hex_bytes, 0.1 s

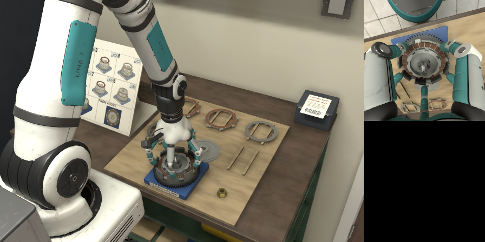R -59 755 773, 0 100 0, 13 0 99, 112, tips 0 -63 146, 60 -20 147, 38 52 147, -38 52 146, -60 -20 147. Base. Camera 845, -3 63 78, 100 5 0

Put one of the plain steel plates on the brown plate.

80681C7798008008004DA80080080080080080080080080080080080080E7FC801800800800
